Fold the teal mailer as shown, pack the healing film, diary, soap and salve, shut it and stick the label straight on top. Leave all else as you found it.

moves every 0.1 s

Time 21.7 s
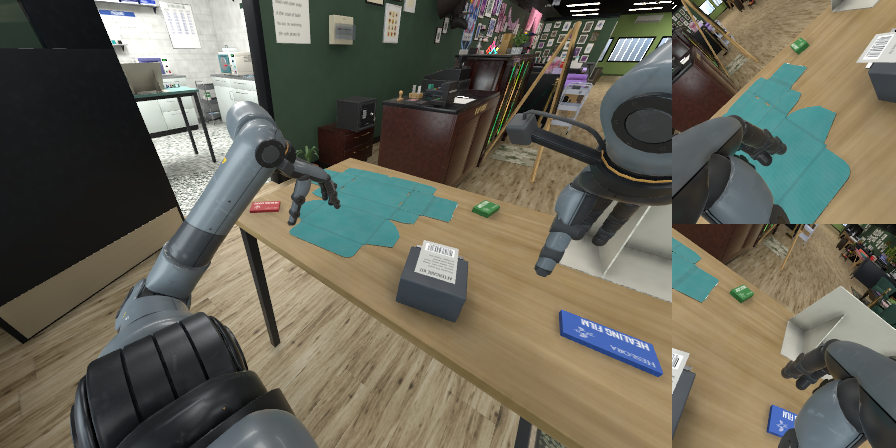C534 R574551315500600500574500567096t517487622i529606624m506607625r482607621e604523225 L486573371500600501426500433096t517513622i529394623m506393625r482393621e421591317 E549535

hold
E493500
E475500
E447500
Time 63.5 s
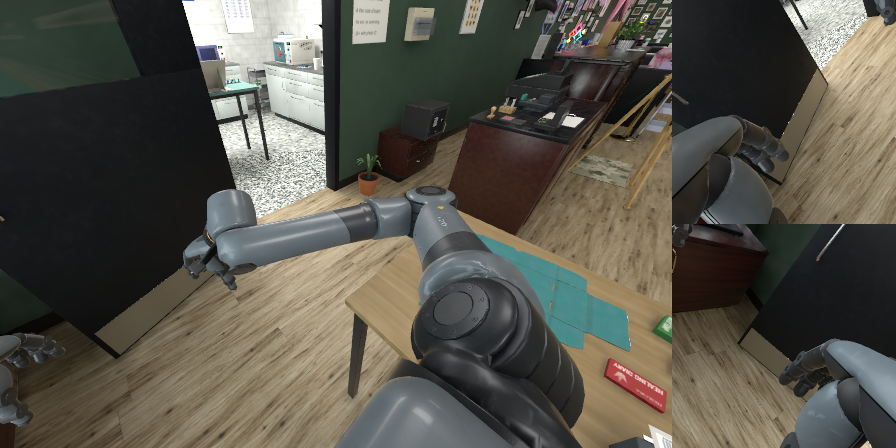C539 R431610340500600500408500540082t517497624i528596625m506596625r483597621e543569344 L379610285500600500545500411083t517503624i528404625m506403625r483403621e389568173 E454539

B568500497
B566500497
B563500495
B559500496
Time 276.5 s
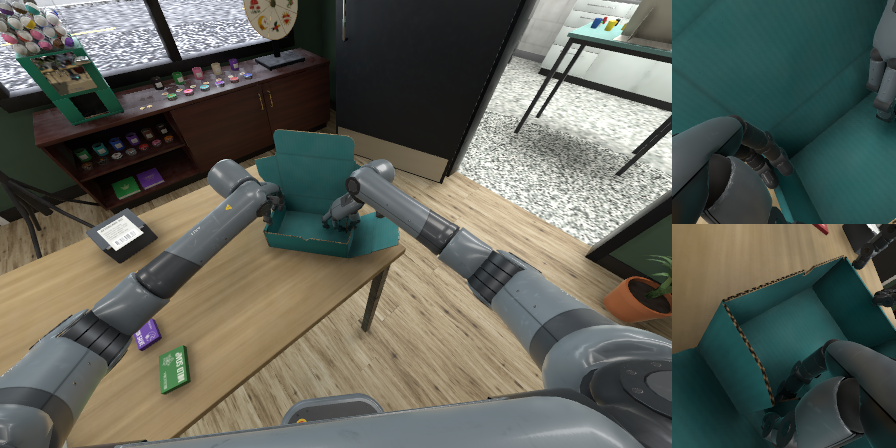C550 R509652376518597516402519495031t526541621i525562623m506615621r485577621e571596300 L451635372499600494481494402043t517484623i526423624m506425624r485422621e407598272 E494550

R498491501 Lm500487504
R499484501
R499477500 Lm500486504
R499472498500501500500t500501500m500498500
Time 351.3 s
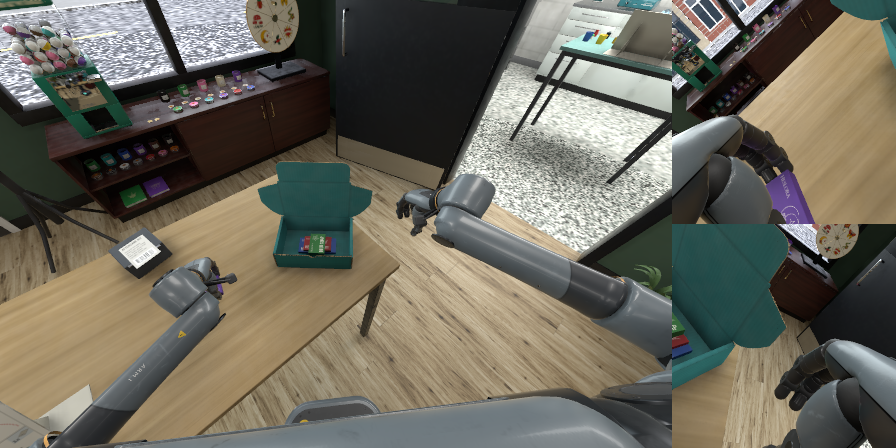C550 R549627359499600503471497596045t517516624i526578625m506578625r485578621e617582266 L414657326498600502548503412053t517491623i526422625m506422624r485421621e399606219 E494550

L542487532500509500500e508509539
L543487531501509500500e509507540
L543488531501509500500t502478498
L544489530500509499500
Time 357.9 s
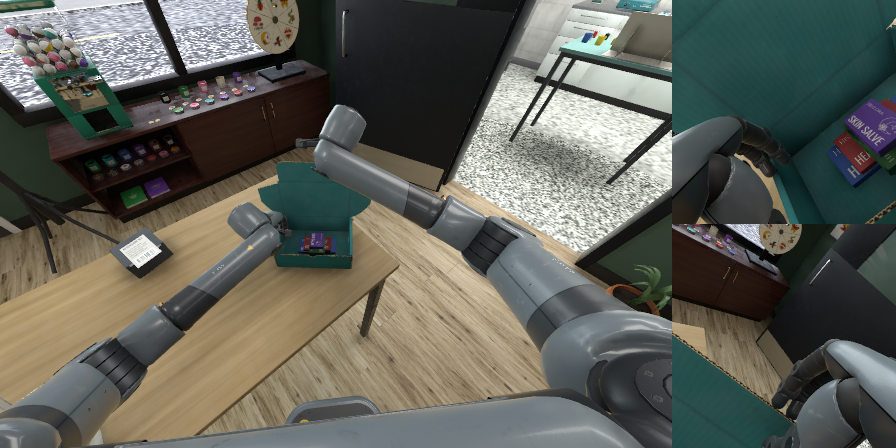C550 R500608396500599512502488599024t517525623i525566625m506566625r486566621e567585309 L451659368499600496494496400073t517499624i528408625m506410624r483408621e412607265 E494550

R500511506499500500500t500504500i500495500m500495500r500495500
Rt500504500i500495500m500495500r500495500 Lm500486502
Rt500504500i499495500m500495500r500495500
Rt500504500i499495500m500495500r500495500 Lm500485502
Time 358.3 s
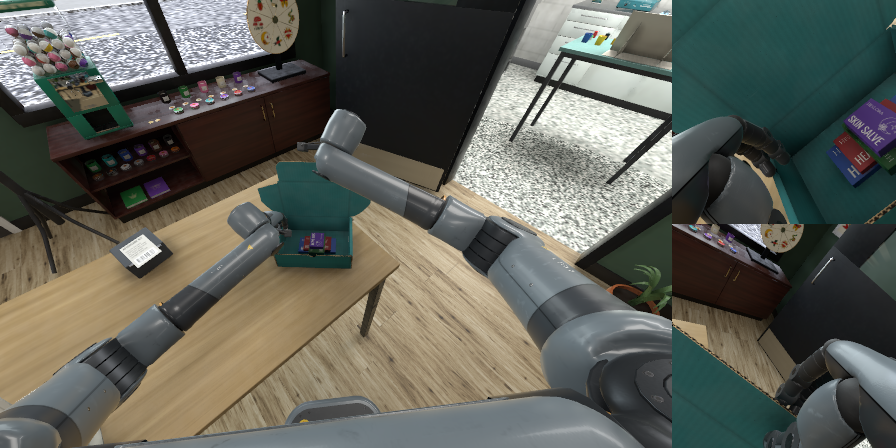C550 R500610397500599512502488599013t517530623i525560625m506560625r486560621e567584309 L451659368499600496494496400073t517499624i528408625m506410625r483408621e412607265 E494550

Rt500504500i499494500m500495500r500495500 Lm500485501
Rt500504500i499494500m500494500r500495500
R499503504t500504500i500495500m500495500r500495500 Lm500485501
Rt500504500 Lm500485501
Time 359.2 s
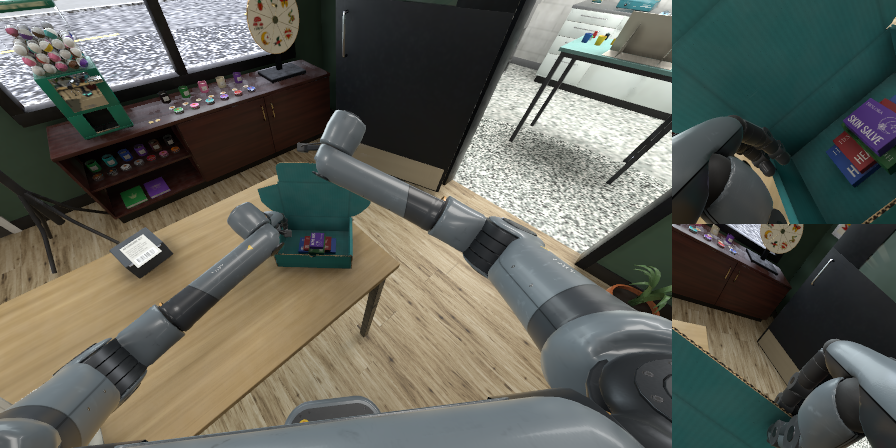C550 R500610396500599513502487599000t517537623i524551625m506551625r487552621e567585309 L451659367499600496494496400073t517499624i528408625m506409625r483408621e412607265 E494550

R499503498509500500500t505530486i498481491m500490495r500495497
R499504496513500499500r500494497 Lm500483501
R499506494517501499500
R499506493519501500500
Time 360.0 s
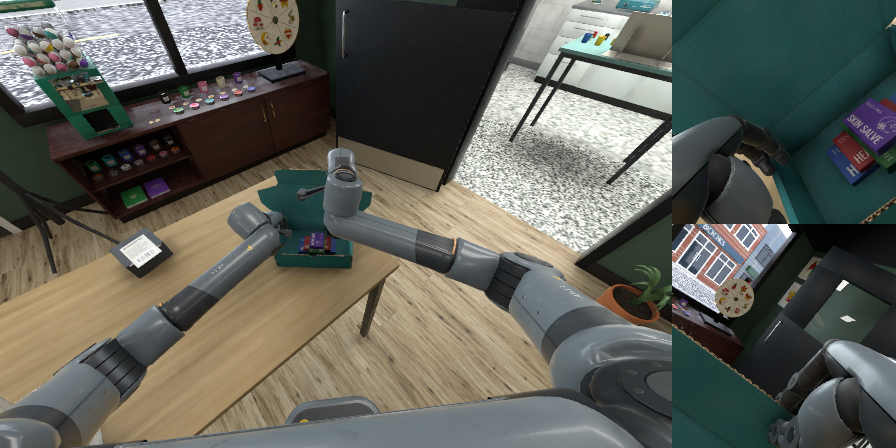C550 R500610390501581558501442581000t516537623i524551625m506551625r487552621e577595299 L451659367499600496494496400074t517499624i528408625m506408624r483408621e412607265 E494550

R499509501520500499500e504506492 Lm500483501
R499510503520500500500e501506494
R499511505520501500500e498505496
R499512507520500500500
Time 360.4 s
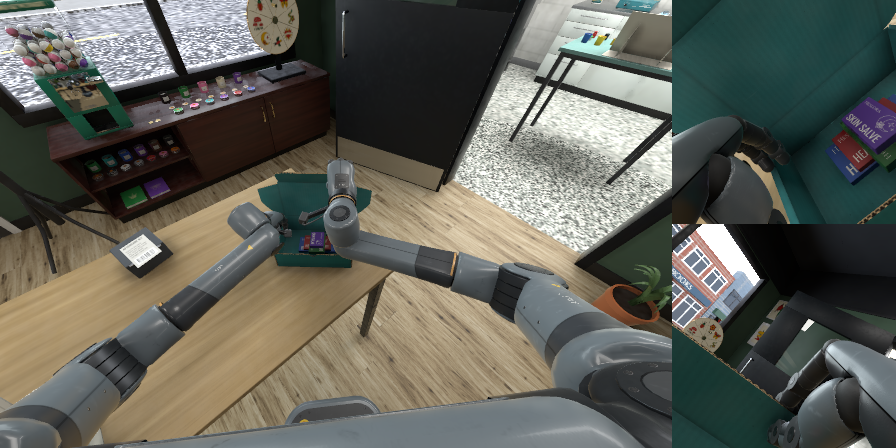C550 R499611389501564577501423564000t516537623i524551625m506551625r487552621e578598296 L451659368499600496494496400077t517499624i528408625m506403625r483408621e412607265 E494550

R499514508521500500500 Lm500490501
R499518510521500500500 Lm500491501
R499521512520500500500 Lm500492501
R499525513519500499500 Lm500493501
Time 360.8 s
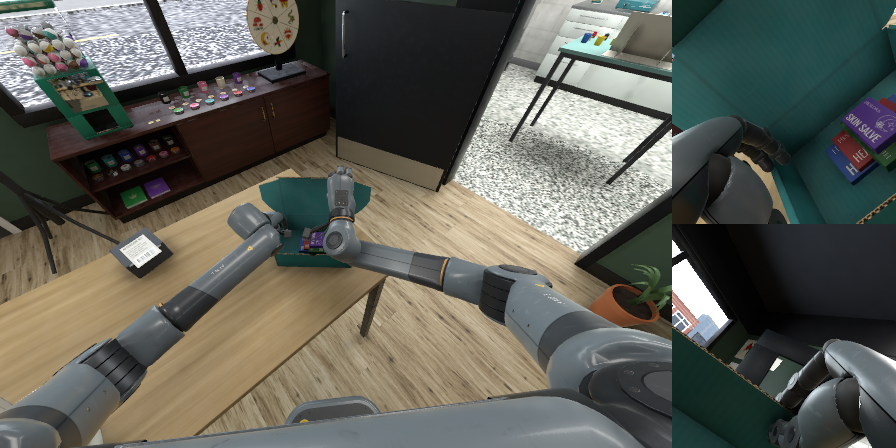C550 R499615391501538592501408538000t516537623i524551625m506551625r487552621e573599297 L451659368499600497494497400077t517499624i528408625m506403625r483408621e412607265 E494550

R499528514518500499500 Lm500494501
R499526513514500500500 Lm500495502
R499520510510500500500 Lm500496502
R499513507505500500500 Lm500496502
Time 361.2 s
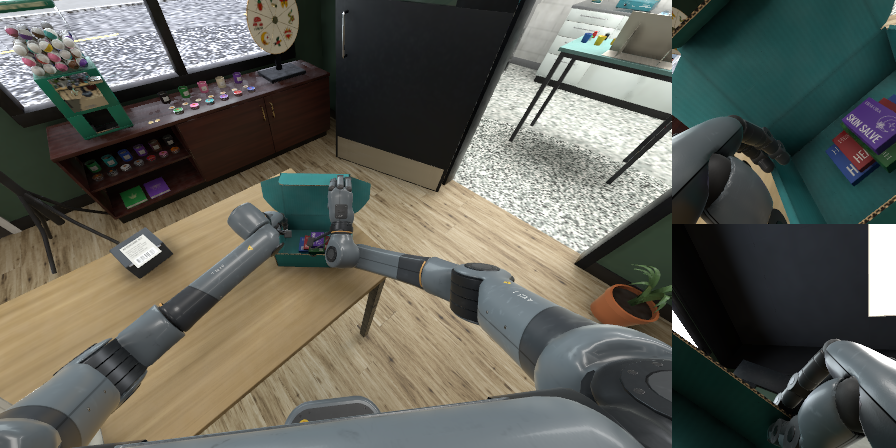C550 R500624395502513599500401513000t516538623i524551625m506551625r487552621e560601298 L451659368499600497494497400076t517499624i528408625m506404625r483408621e412607265 E494550

Lm500497502
Lm500497502
Lm500498502
Rt504523490i499485493m500492496r500496498 Lm500499502
Rt501508498i500495498m500497499r500499499 Lm500500502
Rt500499500i500501500m500501500r500501500
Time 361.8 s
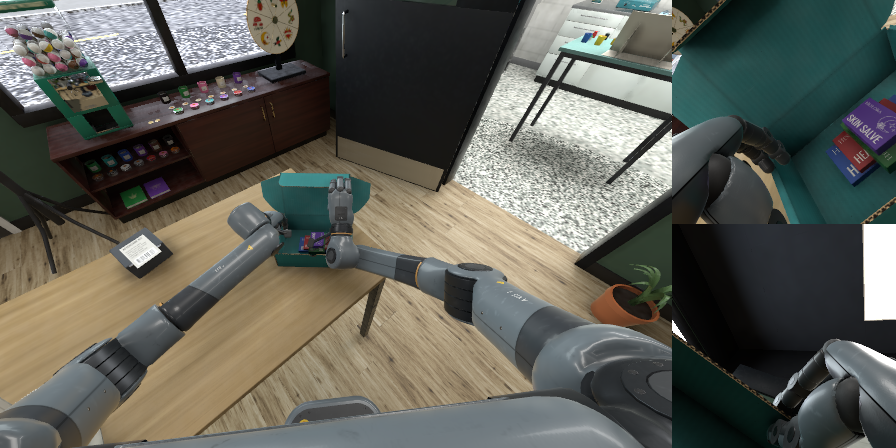C550 R500624395502511599500401511000t516537623i524551625m506551625r487551621e559601298 L451659368499600497494497400076t517499624i528408625m506404625r483408621e412607265 E494550

Rt500499500i500501500r500501500 Lm500501502
Rt500499500i500502500m500502500r500502500 Lm500501502
Rt500498500i500502500m500502500r500502500 Lm500502502
Rt500495500i501507500m500507500r499508500 Lm500502502
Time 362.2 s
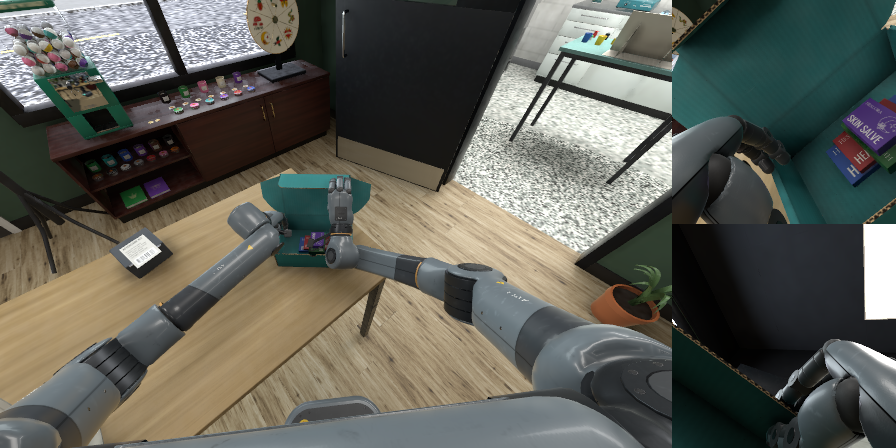C550 R499625394502511599500401511002t516535623i524554625m506554625r487554621e559601298 L451659368499600497494497400075t517499624i528408625m506405624r483408621e412607265 E494550

Rt501490500i501514500m500508498r499512500 Lm500503502
Rt501486500i502519498m500515499r498518499
Rt500483500i502520497m500518498r498520498 Lm500504502
Rt500483500i502518498m500518500r499513500
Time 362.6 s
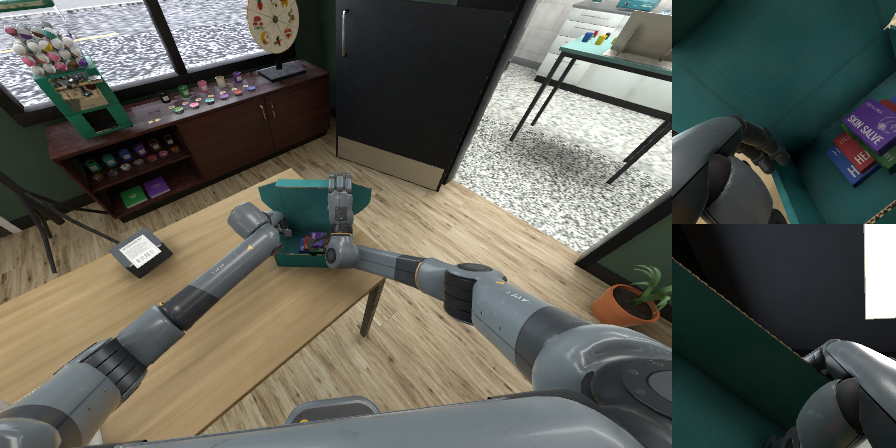C550 R500625394502512599500401512036t517521624i526575624m506571624r485574620e559601297 L451659368499600497494497400075t517499624i528408625m506406624r483408621e412607264 E494550

Ri501513499m500510500 Lm500504502
Rt500495500m500503501
Ri500502500 Lm500505503
Rt500501500i500499501m500499500
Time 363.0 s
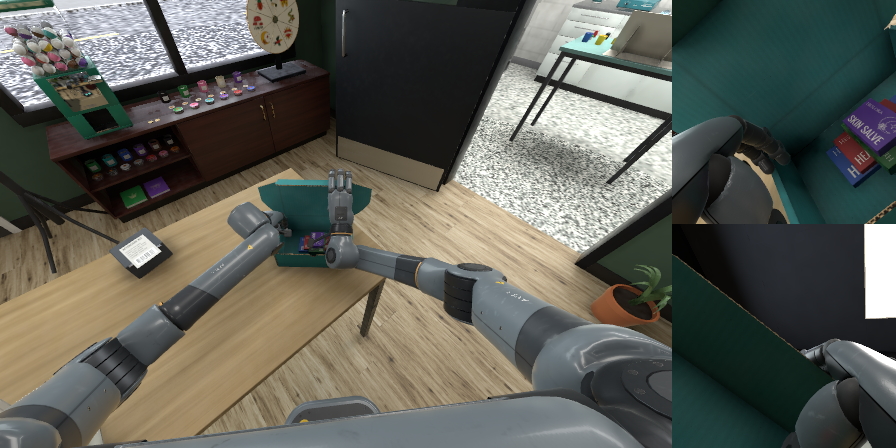C550 R500625395502512599500401512058t517510624i527587623m506581624r484580621e559601297 L451659368499600497494497400075t517499624i528408625m506406624r483408621e412607264 E494550

Rt500505500i500497502r500497500
Rt500510500i499493502m500499500 Lm500505502
R499502503m500499500r500497500
R499501502i500495500 Lm500506502
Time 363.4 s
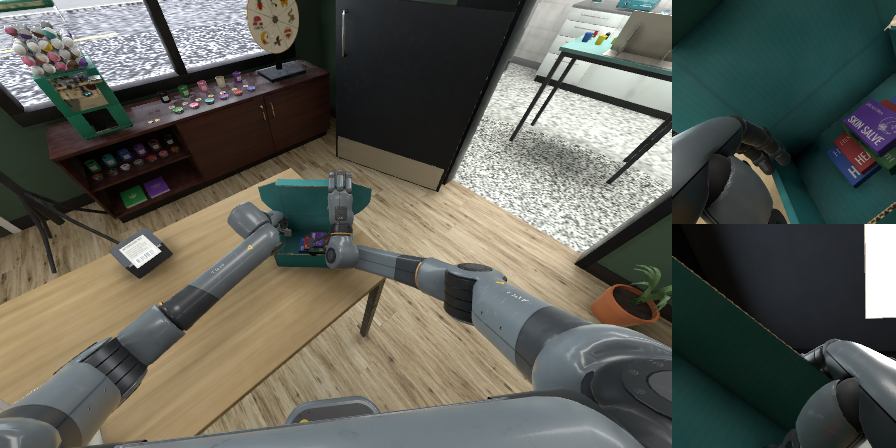C550 R500625394502512599500401512046t517518624i527581625m506580624r485577621e559601297 L451659368499600497494497400075t517499624i528408625m506407625r483408621e412607264 E494550

R499499499499500500500t501505500i500496500m500497500r500497500
R499496494497500500500i500496500m500496500r500497500
R499492485495500500500t500504499i500496500m500496500r500496500 Lm500506502
R499488479493500500500t500494500i500500499m500502500r500504500
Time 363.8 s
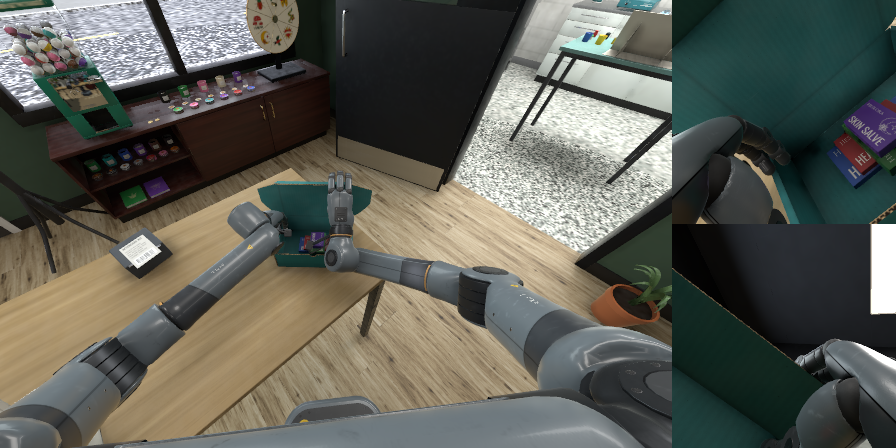C550 R499622389502518598500402518037t517522623i526577625m506576624r485574621e565601296 L451659368499600497494497400074t517499624i528408625m506407625r483408621e412607264 E494550

R499485476492500500500t499491500i500503500m500504500r499506500e529499492
R499485475491500500500e527499491
R502489476490499500500e526499489
R507492480489497499500t500499500 Lm500506502
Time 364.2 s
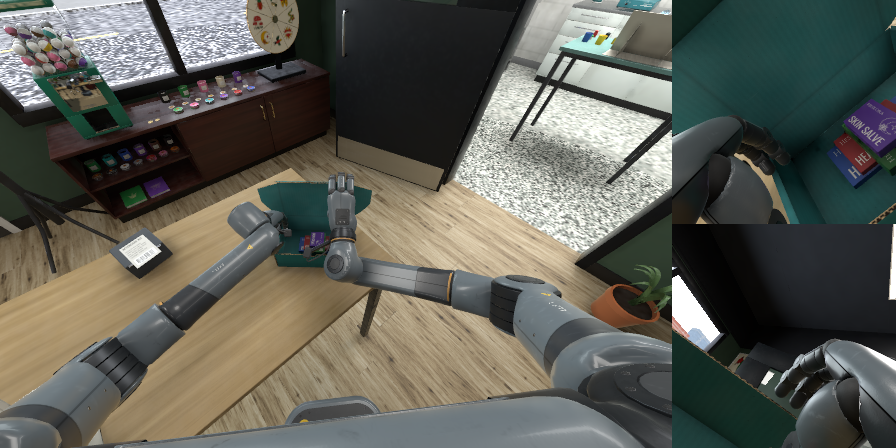C550 R500616378500532595500405532050t516514623i527580625m506580624r484580621e578601292 L451659368499600497494497400074t517499624i528408625m506407625r483408621e412607264 E494550

R517501488486493497500
R527511496482489495500 Lm500507502
R536519503479485494500
R542525507478482494500
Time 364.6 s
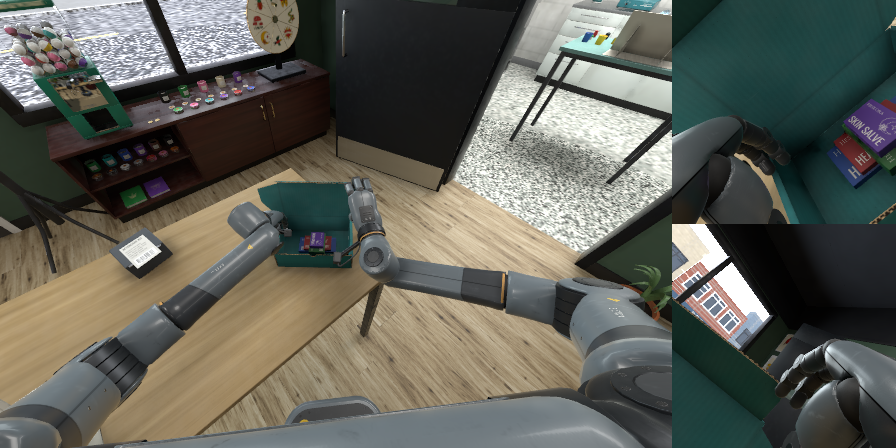C550 R513622375487557581484418555050t516514623i527580625m506580624r484580621e597593286 L451659368499600497494497400074t517499624i528408625m506407625r483408621e412607264 E494550

R544527509477481494500e545451491 Lm500507501
R543526510476481494500 Le499498503
R539524512478482494500
R533523513481484495500
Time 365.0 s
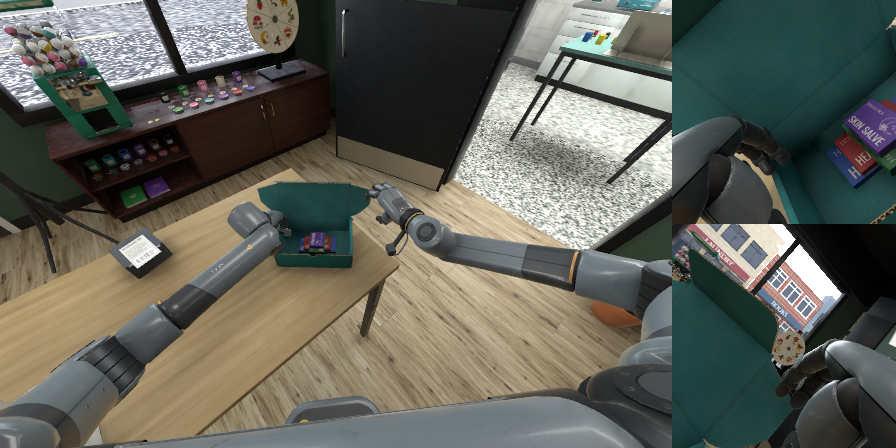C550 R530633378475581553460441570050t516514623i527580625m506580624r484580621e612574283 L451659368499600497494497400074t517499624i528408625m506407624r483408621e411606265 E494550

R522520515487488496500e498523485 Lm500507502
R513517517492494497500e485552478
R513517518494499498500e479553480
R510514517496499499500e478537491
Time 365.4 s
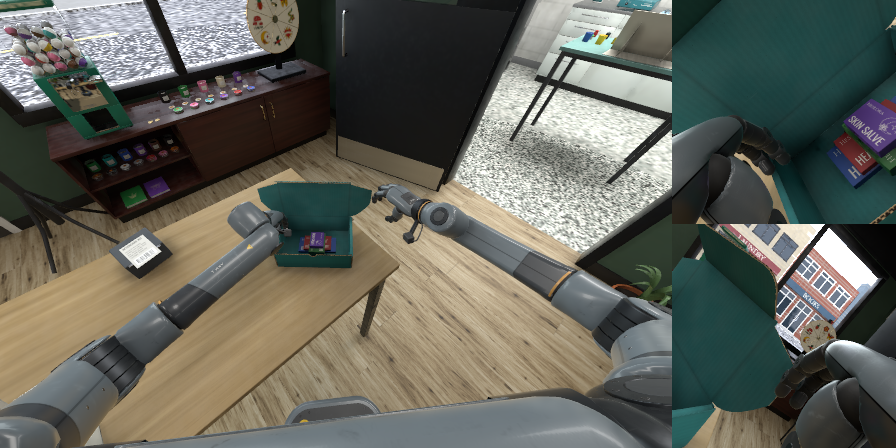C550 R537640384474587541452452573050t516514623i527580625m506580624r484580621e607590276 L451659368499600497494497400074t517499624i528408625m506407624r483408621e411606265 E494550

R508516521498498499500e477526502
R506521532e467526512 Lm500508502
R504524537e461523518
R502520532e466515518
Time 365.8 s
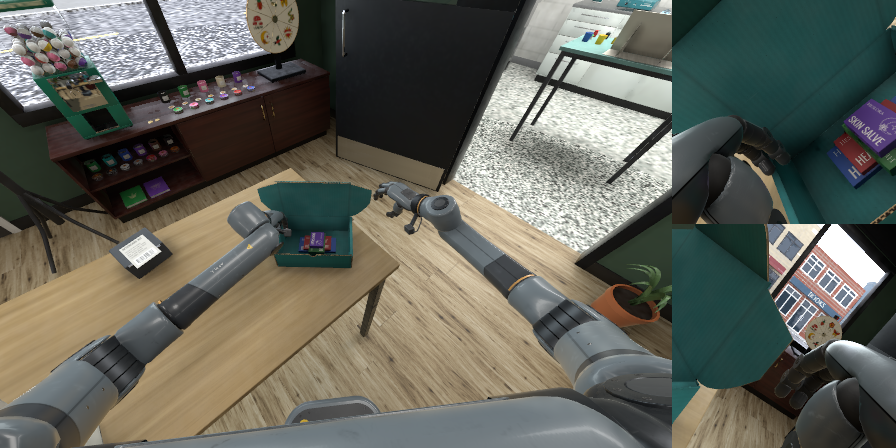C550 R540649396473588539450453573050t516514623i527580625m506580624r484580621e594601279 L451659368499600497494497400074t517499624i528408625m506408624r483408621e411606265 E494550

R501513522500501499500e477507513
R501506510
R500502503
Lm500507503
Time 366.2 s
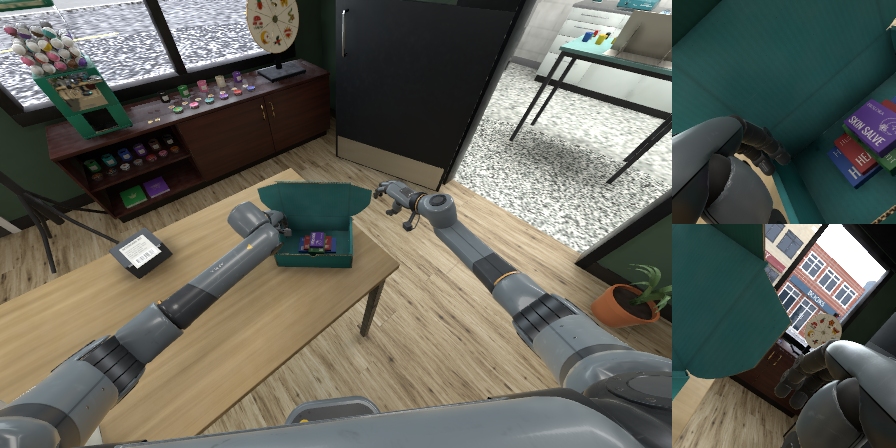C550 R540651399473588539451453573050t516514623i527580625m506580624r484580621e588603283 L451659368499600497494497400074t517499624i528408625m506408624r483408621e411606265 E494550

hold
hold
R494501500
R489500497
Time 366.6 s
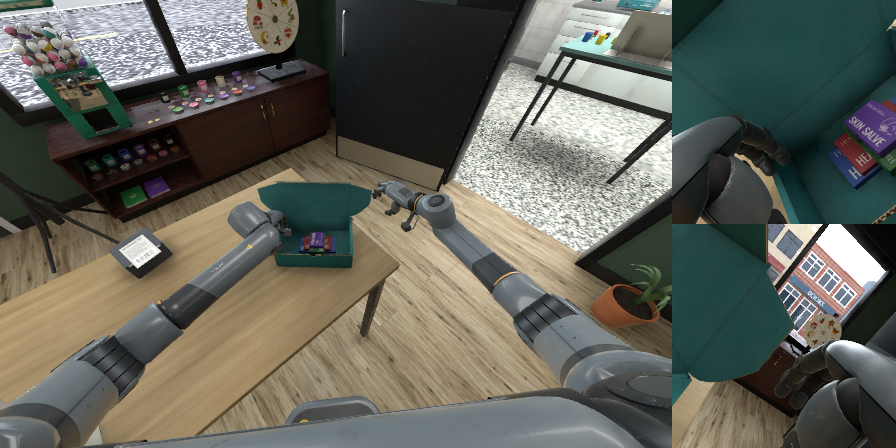C550 R539651399474588539451453573050t516514623i527580625m506580624r484580621e588603282 L451659368499600497494497400074t517499624i528408625m506408625r483408621e411606265 E494550

R486500491 Lm500507501
R484501485500499500500
R485502479500500500500
R487503476500501500500
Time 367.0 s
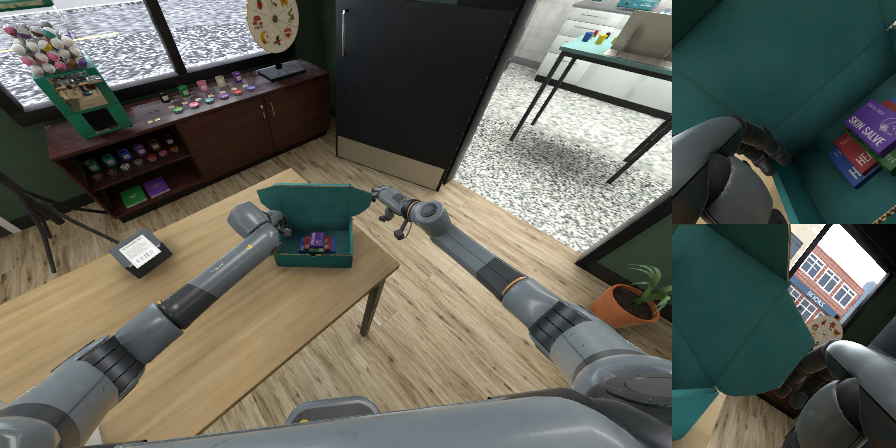C550 R533651391474588540451453573050t516514623i527580625m506580624r484580621e592602279 L451659368499600497494497400074t517499624i528408625m506408625r483408621e411606265 E494550

R489503479500502500500
R490504484499502500500
R487504487499502500500
R487504488e520459524
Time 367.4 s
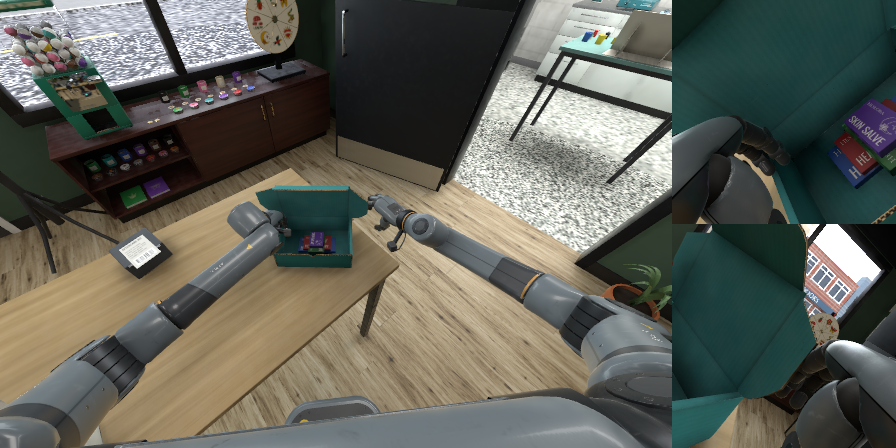C550 R529651383475588540454452575050t516514623i527580625m506580624r484580621e600595279 L451659368499600497494497400074t517499624i528408625m506408624r483408621e411606265 E494550

R489503489500503500500e516452530
R493503491499505500500e508462525
R495505492499506498500e502479515
R489503492500506498500
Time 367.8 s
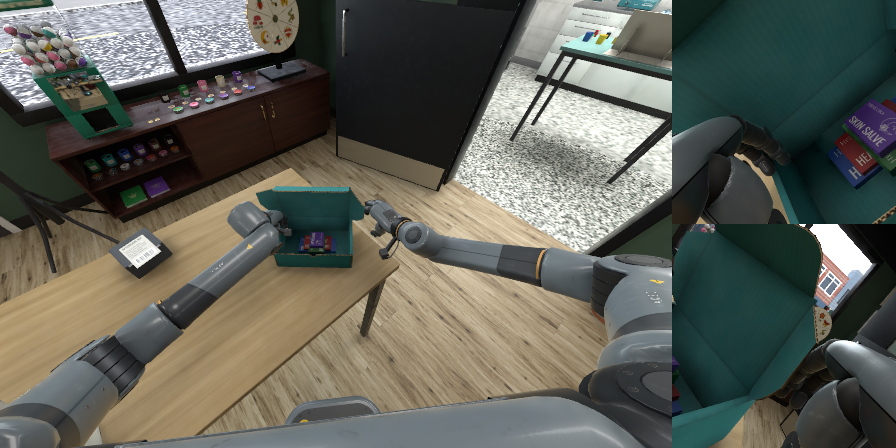C550 R526652379477588542459452578050t516514623i527580625m506580624r484580621e605580288 L451659368499600497494497400074t517499624i528408625m506408624r483408621e411606264 E494550

R480500492500509499500
R472497493500512499500
R469497497500513499500e480506516 Lm500506502
R468497503500512499500
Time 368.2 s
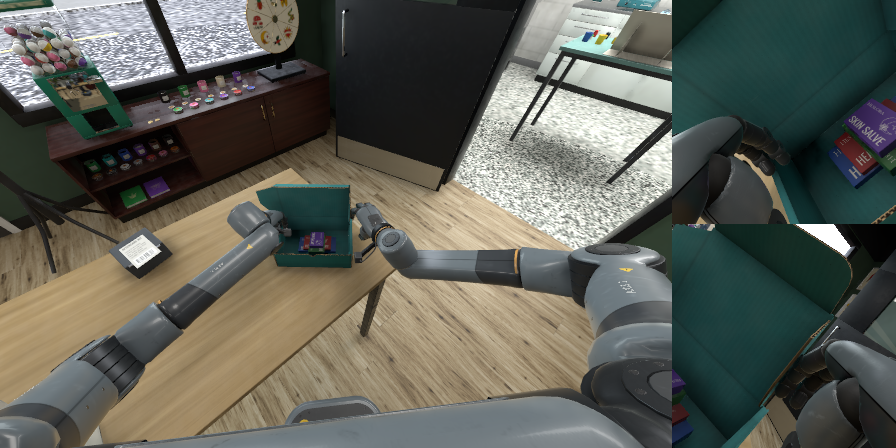C550 R515651376485588545474452584050t516514623i527579625m506580624r484580621e600581294 L451659368499600497494497400074t517499624i528408625m506408625r483408621e411606265 E494550

R470497508500511499500
R474497511499510499500i500501499
R480497511500507499500
R486498509500504499500i500502500
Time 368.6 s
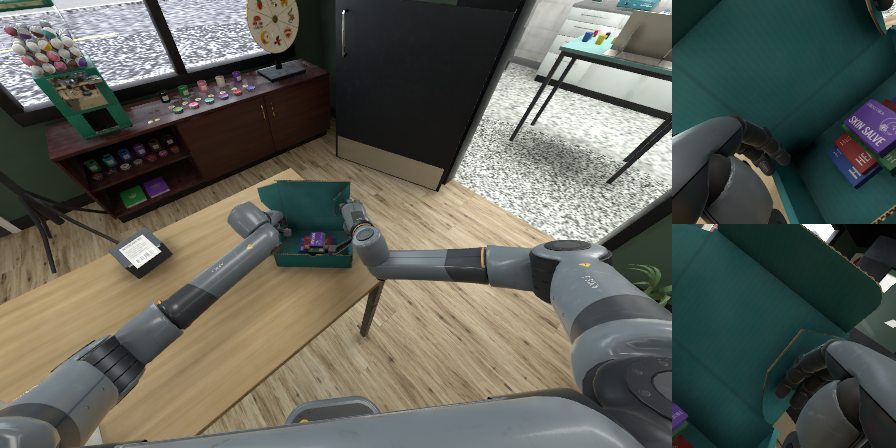C550 R507650379491588546485453587049t516514623i526578624m506580624r484580621e590585298 L451659368499600497494497400074t517499624i528408625m506408625r483408621e411606265 E494550

R493499501i500502500
R498499491500500500500i500503500e504499498
R504501481e511498494
R507501475i500502501e515498490
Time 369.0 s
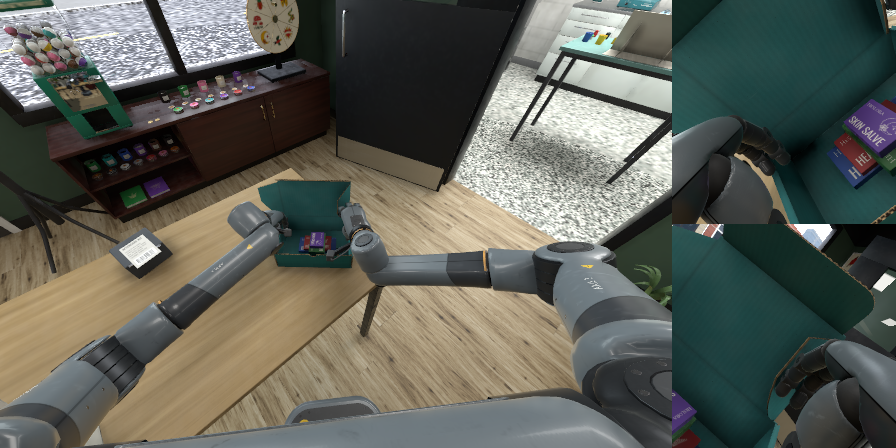C550 R508649373492588547486453587050t516514623i527581624m506580624r484580621e591585298 L451659368499600497494497400074t517499624i528408625m506408625r483408621e411606265 E494550

R511500470e518498487
R515498467e522496484
R518498467i500499500e524493483
R519497471
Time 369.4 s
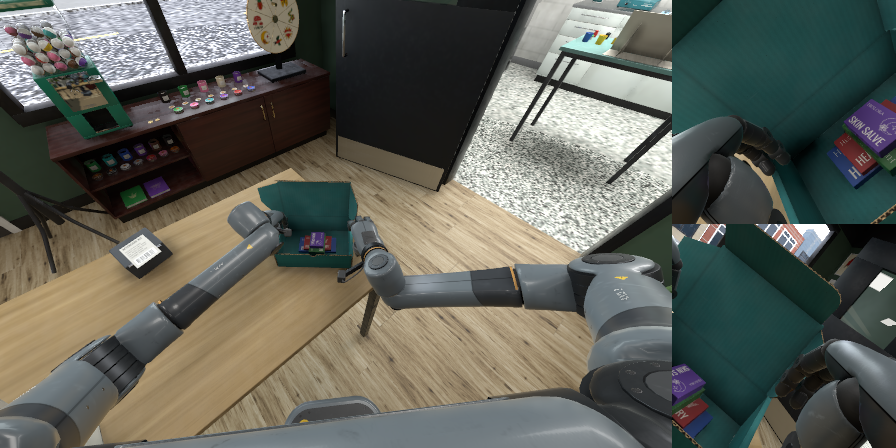C550 R514648360492588547486453587050t516514623i527581625m506580624r484580621e600583291 L451659368499600497494497400074t517499624i528408625m506408625r483408621e411606265 E494550

R515497478i500499500
R510499485
R505501494
R501501500
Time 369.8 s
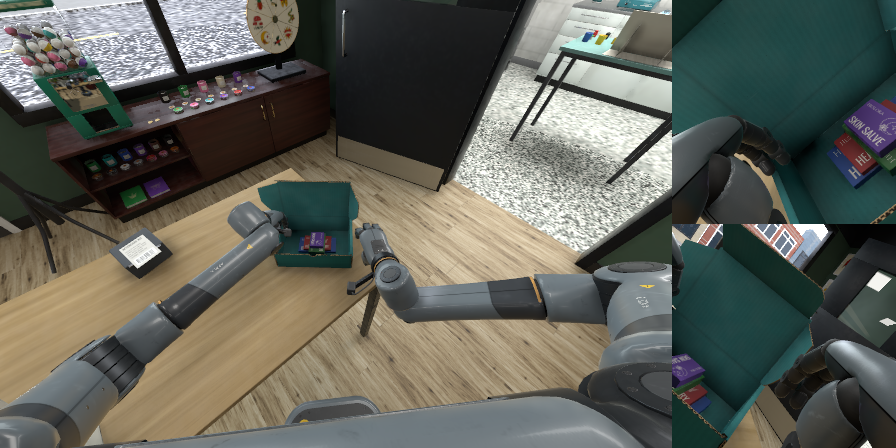C550 R519647353492588547485453587050t516513623i527580625m506580624r484580621e606581287 L451659368499600497494497400074t517499624i528408625m506408625r483408621e411606265 E494550

L498516495
hold
R499501503499500500500t500503500i500497500m500497500r500497500 L498515495t500497500i500503500m500506501r500502500
R498501506495501500500t500505500i500495500m500495500r500495500 L498508495t500492500i499508500m500509500r501508500
R496500510489503499500t500505500i500495500m500495500r500495500 L496499496495501499500t500489500i499511500m500512500r501512500
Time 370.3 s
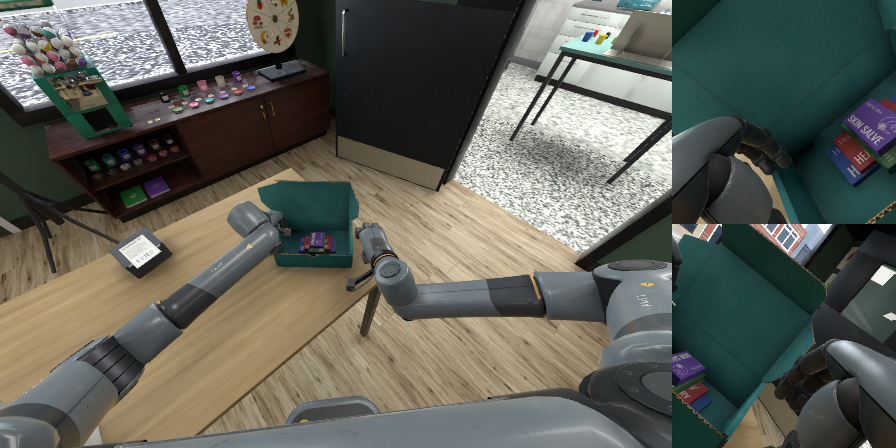C550 R519647354493590542487457589043t516517623i526577625m506576624r485576621e605581287 L451658367499600495494495400065t517493624i527414625m506409624r484413621e411606264 E494550

R492499514483505498500t500504500i499495500m500495500r500495500e490491518 L491489500498503498500t500495500i500505500m500512500r500505500
R489499515478505498500t500504500i500495500m500496500r500496500e485488524 L486480506504506497500t500496500i500504500m500504500r500504500
R489500514475506498500t500504500m500497500r500497500e481487527 L479481512509511496500t500499500r500502500
R489502512475506497500i500497500m500499500 L474488515513515494500t500490499i499507499m500503499
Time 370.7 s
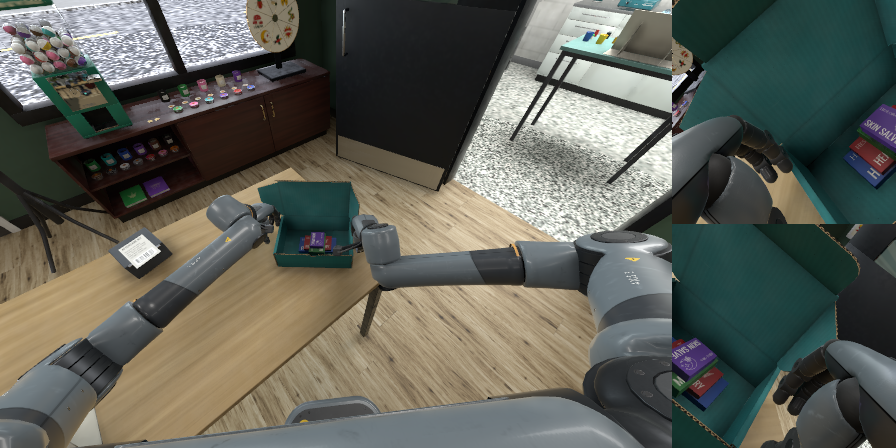C550 R515647358497599515493485599034t517521624i526572625m506572624r485572621e600576296 L446652369502600501484502401054t517489624i527419625m506418625r484419621e405603262 E494550

R490506508480505498500t501509499i500494499m500497500 L470492518515516493500t500501500i500501500m500501500
R493511505485504498500t500501500i500500499m500499500 L468495518516517493500t500492500i500504500m500504500
R497515502492502499500i500502500 L470496517515516494500t500502500i500498500m500500501
R499517501497501500500m500501500 L472496516513514495500i500498500e486480506
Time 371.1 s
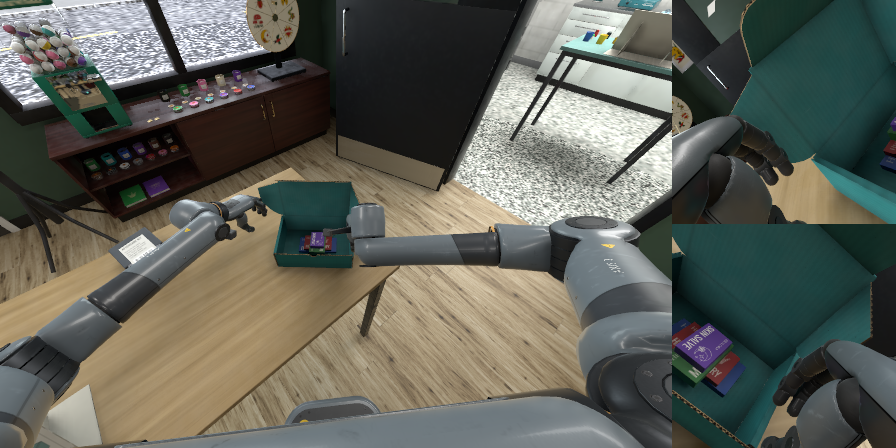C550 R512652360500600492498508600030t517524623i526570624m506570624r485572621e593576301 L432649378515596524460529413046t517484623i526422624m506420625r484419621e396595260 E494550

R501519499 L474497517512512495500m500499500e495485511
R500519499t500499500 L478498522512511495500e506493519
R500519500 L483499529511510496500e520500527
R500516501 L493502534508508497500e532501538
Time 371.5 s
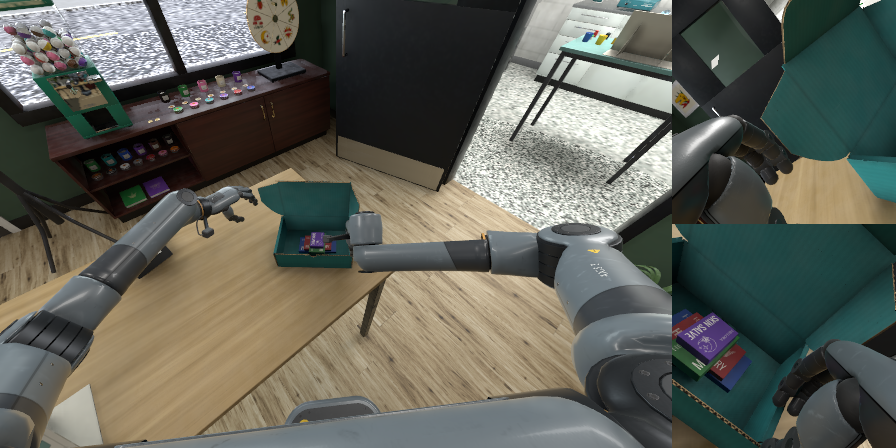C550 R512659361500600493499507600030t517523623i525568624m506571624r485572621e590579302 L423648390526589537450545426049t517486623i527420625m506420625r484419621e398592269 E494550

R502517498 L500506535504504499500
Ri500505501 L503507530
Ri501506502 L503506521500500501500
Ri501508503 L501504511
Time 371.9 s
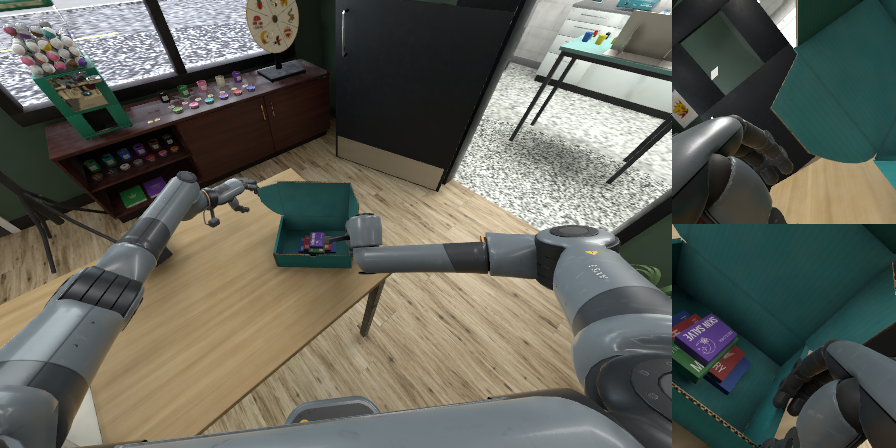C550 R511659362499600494498506600029t517523623i525566623m506571624r485572621e590580301 L424650400528588538448547429050t517486623i527420625m506420625r484419621e412589285 E494550

Ri501509503
Ri501510503
Ri501511503
R502515497i501511503
Ri501511503
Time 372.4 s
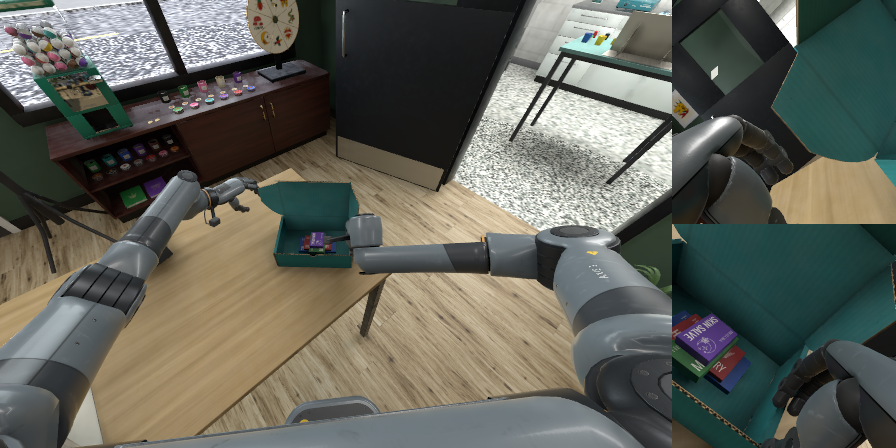C550 R511659362499600495498505600030t517523623i525567623m506571624r485572621e590580302 L424650400527588538448547429050t517486623i527420625m506420625r484419621e413588287 E494550

Ri501512503 L503502500
Ri501513503 L507503496
Ri501514503 L511503490
Ri501515503 L514503484
